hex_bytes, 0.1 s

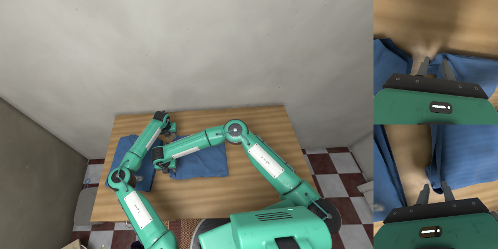R -171 999 340, 12 99 -1, 99 -12 2, 34. L -176 1000 562, 12 99 0, 99 -12 1, 34. Base. Camera 1049, -7 84 54, 100 8 0

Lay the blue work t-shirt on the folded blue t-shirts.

7FB8157568397F87FDA277F98107588287FA800A28800800800
